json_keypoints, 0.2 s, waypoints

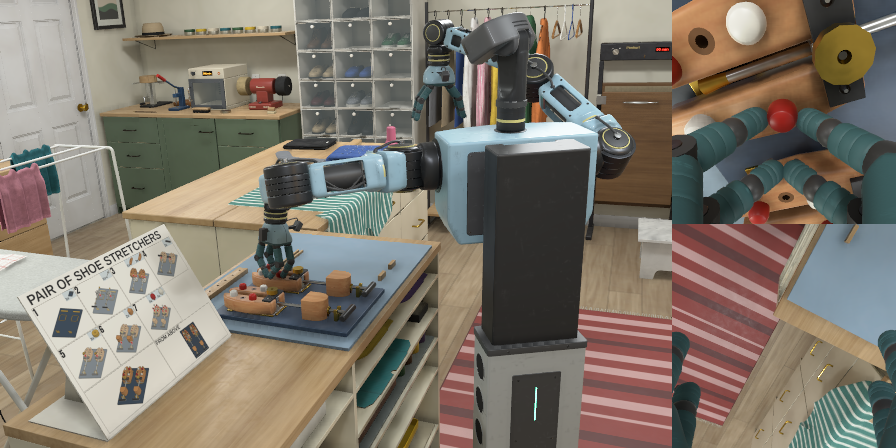R 464 58 1296, 1 1 -100, 0 100 1, 112, tips 19 -66 131, 19 66 131, -19 66 131, -19 -66 131. L 216 545 958, -8 10 -99, -74 -67 -1, 16, tips 18 15 131, 19 -17 131, -19 -7 128, -19 7 128. Base. Camera -1408 498 1605, 95 -7 -31, -9 -99 -5
{"right": {"points": [462.1, 57.1, 1416.2, 463.6, -7.6, 1295.6, 463.6, 124.1, 1296.8], "thumb": [18.6, -65.9, 131.1], "index": [18.6, 65.7, 131.2], "middle": [-18.6, 65.7, 131.2], "ring": [-18.6, -65.7, 131.2]}, "left": {"points": [225.9, 533.0, 1077.1, 202.9, 533.2, 957.9, 229.6, 557.2, 958.2], "thumb": [18.2, 14.8, 131.2], "index": [18.6, -17.3, 130.8], "middle": [-18.6, -7.3, 128.1], "ring": [-18.6, 7.0, 128.2]}, "base": [0.0, 0.0, 0.000]}

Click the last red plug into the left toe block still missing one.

{"right": {"points": [461.9, 56.8, 1416.3, 463.5, -7.9, 1295.6, 463.5, 123.8, 1297.0]}, "left": {"points": [227.0, 533.2, 1083.2, 200.5, 531.1, 964.2, 232.4, 559.7, 964.3], "thumb": [18.1, 18.8, 131.2], "index": [18.6, -21.3, 130.8], "middle": [-18.6, -11.3, 128.1], "ring": [-18.6, 11.0, 128.2]}, "base": [-0.2, -0.1, 0.000]}
